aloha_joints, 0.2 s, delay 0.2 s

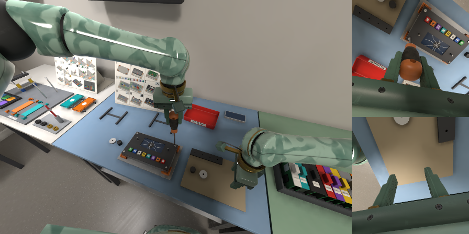R joints 80 51 -97 135 101 -101 41, 317 -185 96, -1 0 -100, 97 -25 -1, 52. L joints 120 18 -111 101 136 -86 104, 437 44 242, 0 -1 -100, -4 100 -1, 31. Torso joints 352. Base. Camera 141 8 569, 69 7 -72, 10 -100 0
[2.092, 0.306, -1.944, 1.760, 2.371, -1.507, 1.808, 0.28, 1.398, 0.889, -1.692, 2.350, 1.756, -1.763, 0.721, 0.47, 0.352, 0.000, 0.000, 0.000]

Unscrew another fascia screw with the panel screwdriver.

[1.956, 0.373, -1.765, 1.839, 2.315, -1.690, 1.069, 0.00, 1.398, 0.889, -1.693, 2.349, 1.756, -1.763, 0.721, 0.47, 0.352, 0.000, 0.000, 0.000]
